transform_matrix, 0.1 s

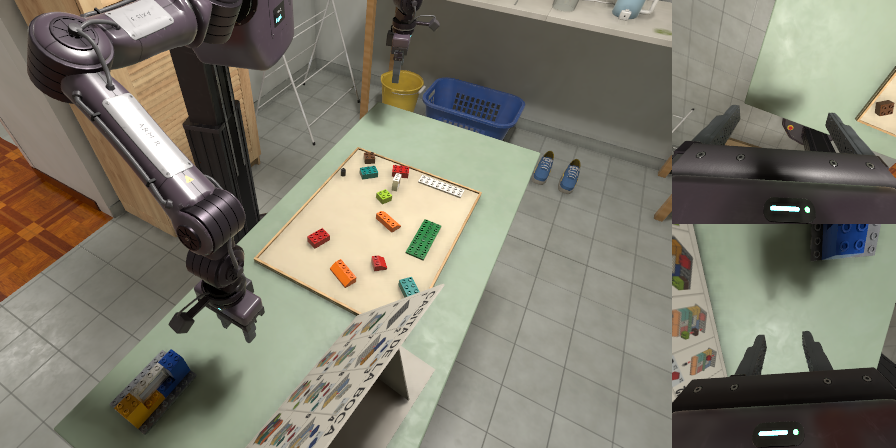R 226 -639 100, 0 0 -100, -95 32 0, 46. L 403 279 178, 0 0 -100, 0 -100 0, 110. Base. Camera 478 -962 795, -14 66 -74, 97 22 1
right matrix: -0.320 -0.947 -0.002 0.226 -0.947 0.320 -0.001 -0.639 0.001 0.001 -1.000 0.100; gripper: 0.046
left matrix: 1.000 -0.001 -0.003 0.403 -0.001 -1.000 0.000 0.279 -0.003 0.000 -1.000 0.178; gripper: 0.110
base: 0.000 0.000 0.000

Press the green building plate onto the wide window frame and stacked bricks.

right matrix: -0.321 -0.947 -0.001 0.266 -0.947 0.321 0.003 -0.593 -0.002 0.002 -1.000 0.097
left matrix: 1.000 -0.001 -0.002 0.403 -0.001 -1.000 -0.002 0.280 -0.002 0.002 -1.000 0.178
